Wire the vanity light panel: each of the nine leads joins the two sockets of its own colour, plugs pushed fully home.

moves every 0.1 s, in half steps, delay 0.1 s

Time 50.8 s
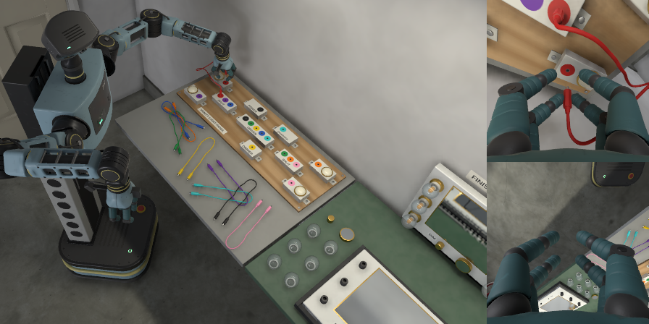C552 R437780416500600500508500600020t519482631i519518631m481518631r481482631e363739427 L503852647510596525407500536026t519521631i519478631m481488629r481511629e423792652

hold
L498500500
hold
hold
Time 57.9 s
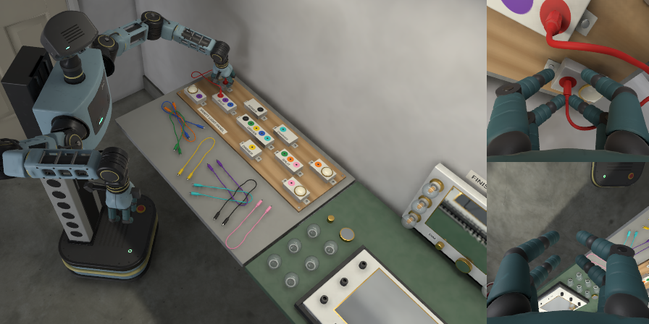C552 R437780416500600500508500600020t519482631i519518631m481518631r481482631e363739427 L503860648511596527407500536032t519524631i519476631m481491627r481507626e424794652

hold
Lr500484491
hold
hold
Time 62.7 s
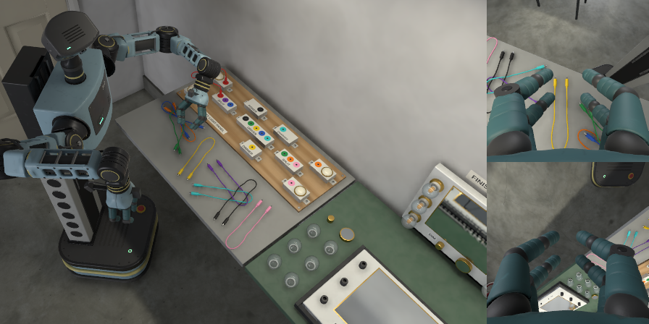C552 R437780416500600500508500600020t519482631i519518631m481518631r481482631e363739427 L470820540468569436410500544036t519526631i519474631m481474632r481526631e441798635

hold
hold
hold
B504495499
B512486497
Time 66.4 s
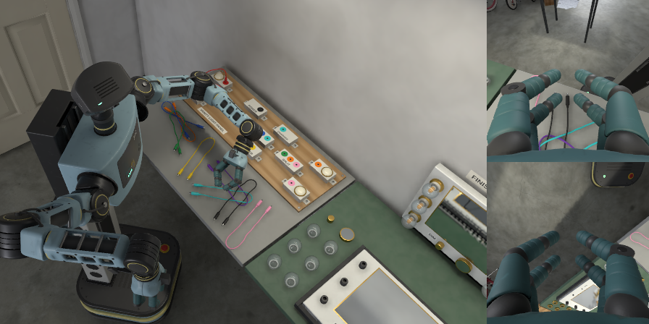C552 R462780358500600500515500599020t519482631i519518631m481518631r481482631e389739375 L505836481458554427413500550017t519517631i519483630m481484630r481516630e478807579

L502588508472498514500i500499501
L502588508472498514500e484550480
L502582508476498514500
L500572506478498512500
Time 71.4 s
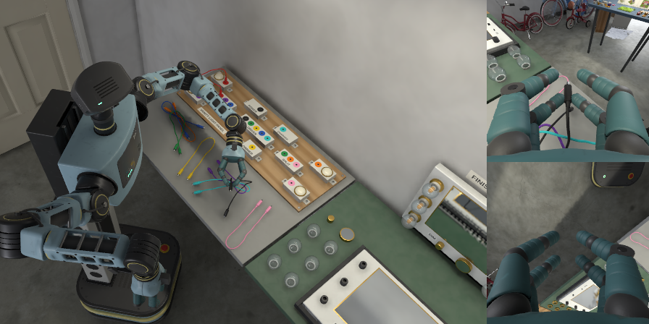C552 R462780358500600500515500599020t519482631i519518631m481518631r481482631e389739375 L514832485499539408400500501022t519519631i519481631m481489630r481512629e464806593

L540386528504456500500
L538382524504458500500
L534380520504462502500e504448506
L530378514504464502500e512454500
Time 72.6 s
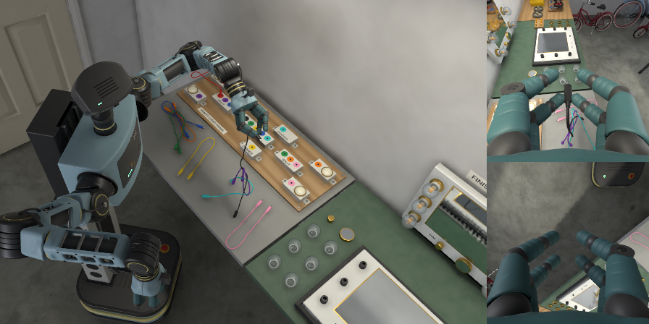C552 R463780359500600500515500599020t519482631i519518631m481518631r481482631e389740375 L531770492550549429418500443022t519519631i519481631m481489630r481512629e473780590

L510374494506476506500
L510378496506478504500
L508386496506478504500
L506402496506482504500e511428442
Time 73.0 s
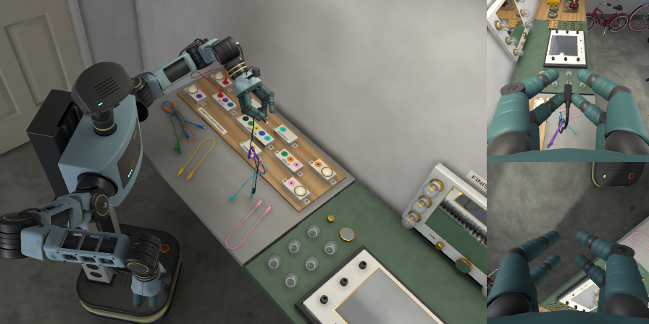C552 R463780358500600500515500599020t519482631i519518631m481518631r481482631e389740375 L533748491557554438427499432022t519519631i519481631m481489630r481512629e481768579

L504420498504484502500e503438454
L504444500502490500500
L502464502500492500500
L500482502500496500500
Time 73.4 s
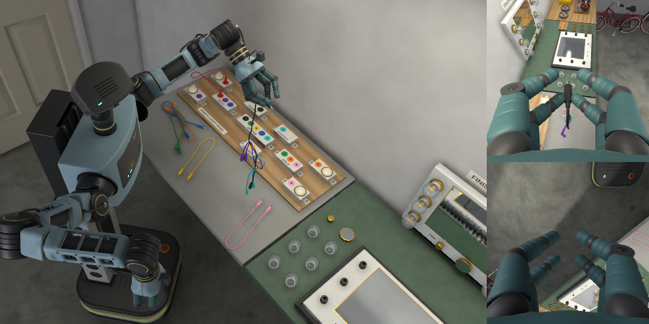C552 R462780358500600500515500599020t519482631i519518631m481518631r481482631e389739375 L535733490562557446434500425022t519519631i519481631m481489630r481512629e482756569

hold
L498498502
hold
hold
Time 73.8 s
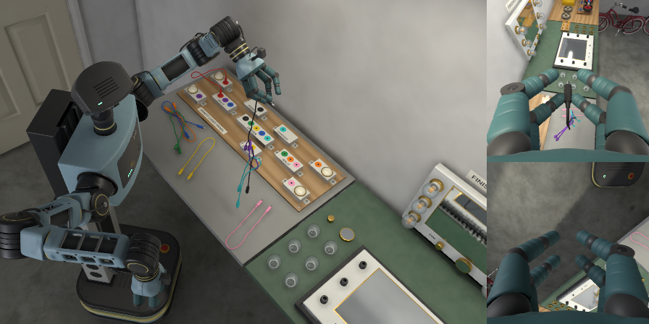C552 R463780358500600500515500599020t519482631i519518631m481518631r481482631e389739375 L535731490562557447435500424022t519519631i519481631m481489630r481512629e482755569

hold
hold
hold
hold
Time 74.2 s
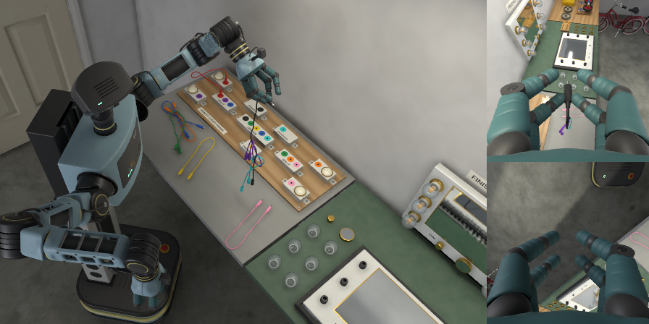C552 R462780358500600500515500599020t519482631i519518631m481518631r481482631e389739375 L535731490562557447435500424022t519519631i519481631m481489630r481512629e482756569

hold
hold
hold
hold
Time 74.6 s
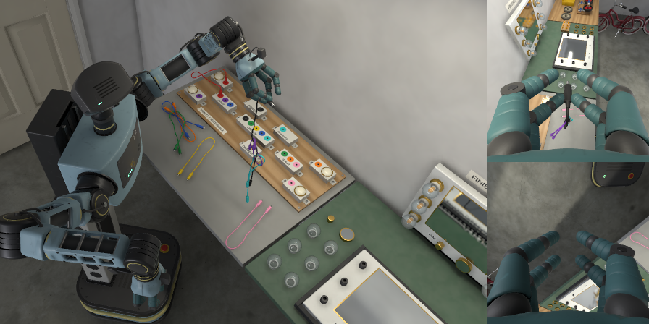C552 R462780358500600500515500599020t519482631i519518631m481518631r481482631e389739375 L535731490562557447435500424022t519519631i519481631m481489630r481512629e482756569

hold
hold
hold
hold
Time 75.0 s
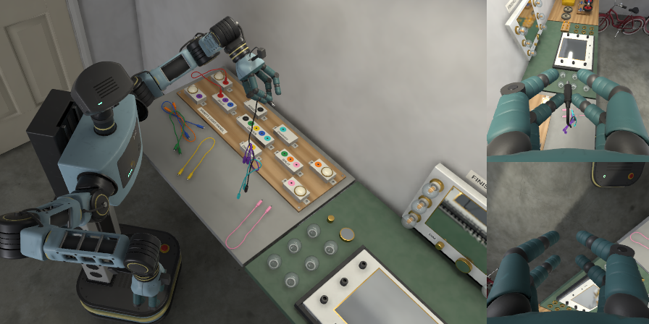C552 R462780358500600500515500599020t519482631i519518631m481518631r481482631e389739375 L535731490562557447435500424022t519519631i519481631m481489630r481512629e482756569

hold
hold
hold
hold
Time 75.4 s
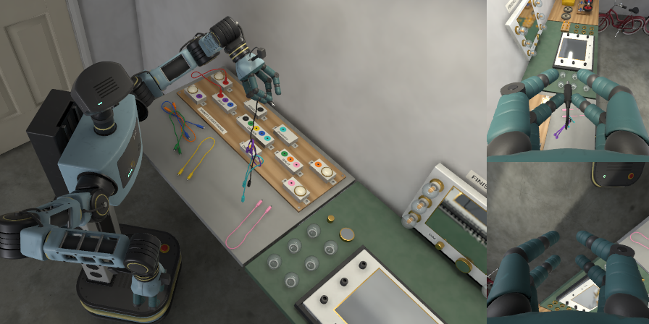C552 R462780358500600500515500599020t519482631i519518631m481518631r481482631e389739375 L535731490562557447435500424022t519519631i519481631m481489630r481512629e482756569

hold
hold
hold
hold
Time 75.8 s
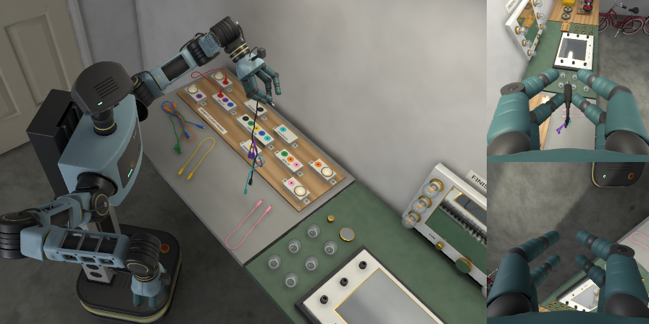C552 R462780358500600500515500599020t519482631i519518631m481518631r481482631e389739375 L535731490562557447435500424022t519519631i519481631m481489630r481512629e482756569

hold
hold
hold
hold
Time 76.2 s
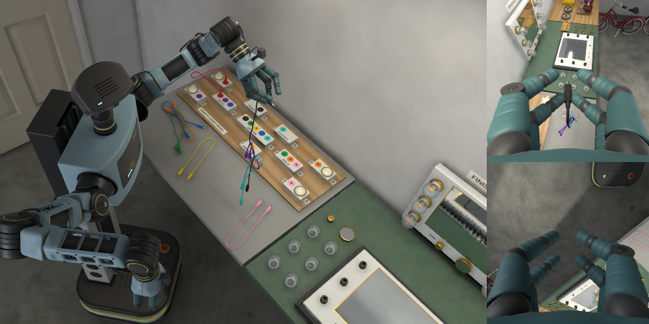C552 R462780358500600500515500599020t519482631i519518631m481518631r481482631e389739375 L535731490562557447435500424022t519519631i519481631m481489630r481512629e482756569

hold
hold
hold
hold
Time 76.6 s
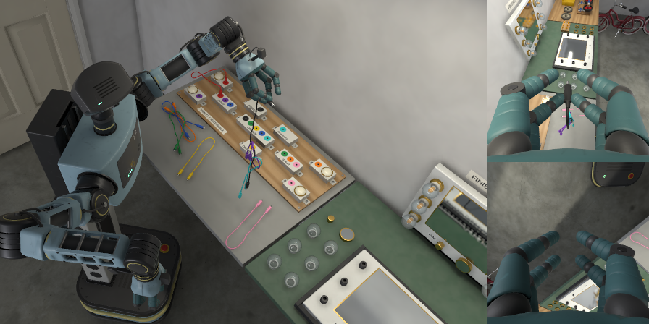C552 R462780358500600500515500599020t519482631i519518631m481518631r481482631e389739375 L535731490562557447435500424022t519519631i519481631m481489630r481512629e482756569

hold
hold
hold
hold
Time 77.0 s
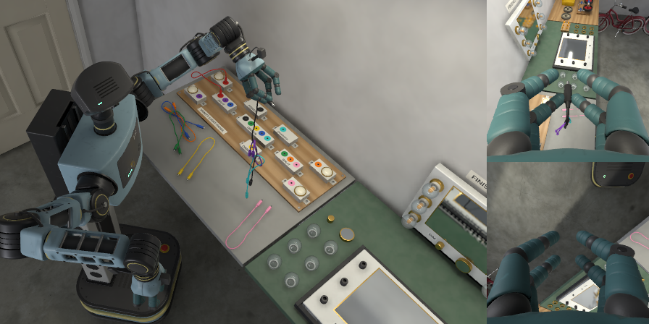C552 R462780358500600500515500599020t519482631i519518631m481518631r481482631e389739375 L535731490562557447435500424022t519519631i519481631m481489630r481512629e482756569

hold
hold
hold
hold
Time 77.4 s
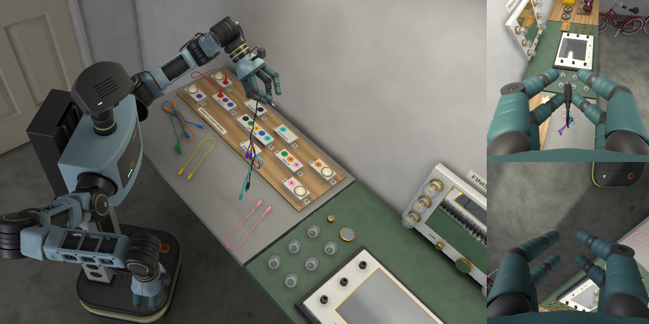C552 R462780358500600500515500599020t519482631i519518631m481518631r481482631e389739375 L535731490562557447435500424022t519519631i519481631m481489630r481512629e482756569

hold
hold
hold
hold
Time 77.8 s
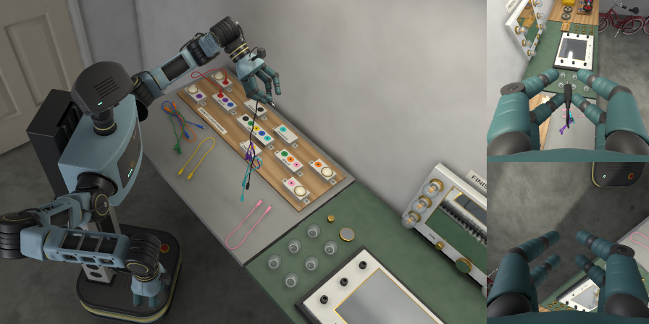C552 R462780358500600500515500599020t519482631i519518631m481518631r481482631e389739375 L535731490562557447435500424022t519519631i519481631m481489630r481512629e482756569

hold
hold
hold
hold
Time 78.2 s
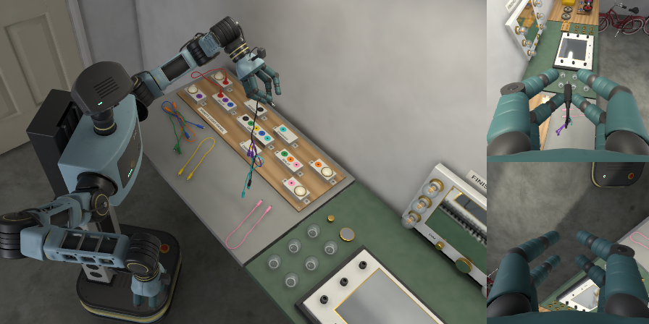C552 R462780358500600500515500599020t519482631i519518631m481518631r481482631e389739375 L535731490562557447435500424022t519519631i519481631m481489630r481512629e482756569

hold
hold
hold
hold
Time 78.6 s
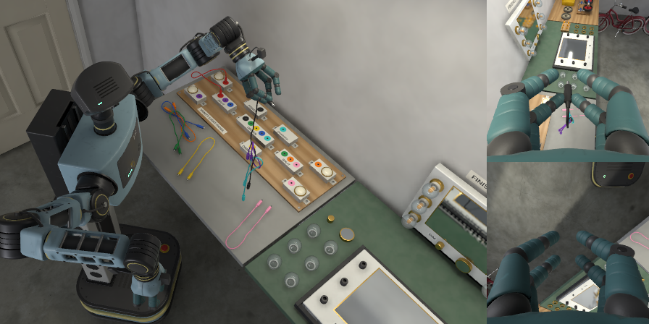C552 R462780358500600500515500599020t519482631i519518631m481518631r481482631e389739375 L535731490562557447435500424022t519519631i519481631m481489630r481512629e482756569

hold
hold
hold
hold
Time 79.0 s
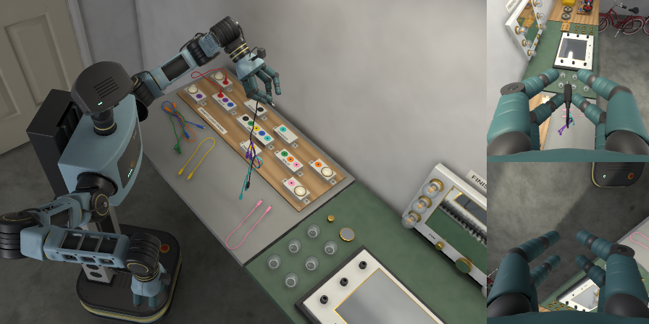C552 R462780358500600500515500599020t519482631i519518631m481518631r481482631e389739375 L535731490562557447435500424022t519519631i519481631m481489630r481512629e482756569

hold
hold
L498454502
L498436502
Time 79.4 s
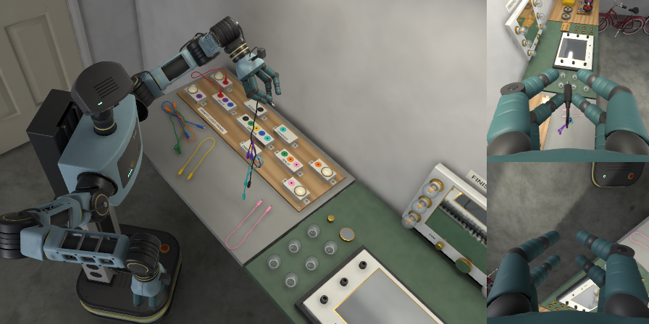C552 R462780358500600500515500599020t519482631i519518631m481518631r481482631e389739375 L535731490562557447435500424022t519519631i519481631m481489630r481512629e482756569

L498522502
L496622502e503570558
L498554504e500530528
L498432508e492456468
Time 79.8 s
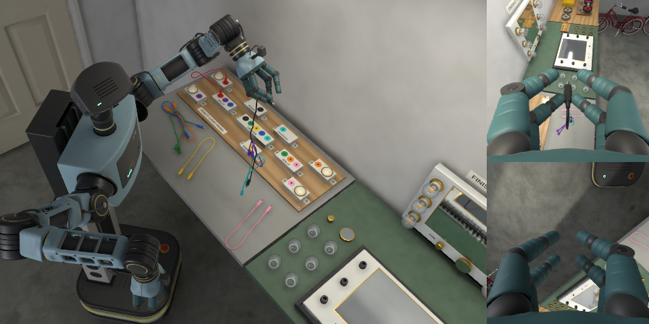C552 R462780358500600500515500599020t519482631i519518631m481518631r481482631e389740375 L535737489563557447435501424022t519519631i519481631m481489630r481512629e482759571

L496462504
L490572496
L496536498
L500428506e496456462
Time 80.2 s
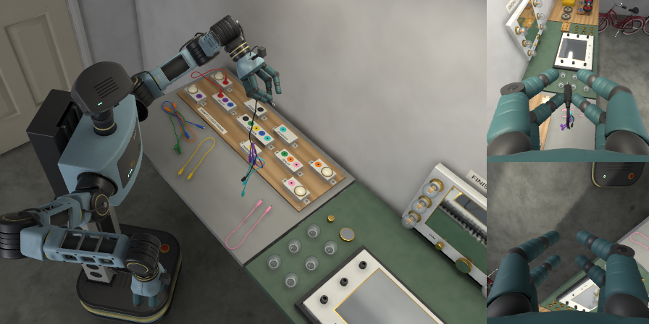C552 R462780358500600500515500599020t519482631i519518631m481518631r481482631e389740375 L535737489563557447435501424022t519519631i519481631m481489630r481512629e482760571

L498462506e498476484
L492572500e498538534
L494536500e502522518
L498410506e493446454
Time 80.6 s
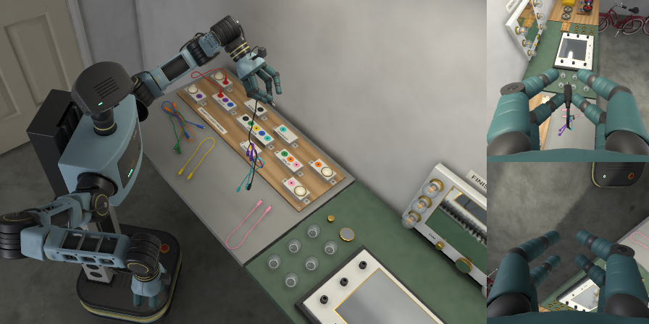C552 R462780358500600500515500599020t519482631i519518631m481518631r481482631e389739375 L535734490562557447435500424022t519519631i519481631m481489630r481512629e482757570

L496362504
L490408496
hold
hold
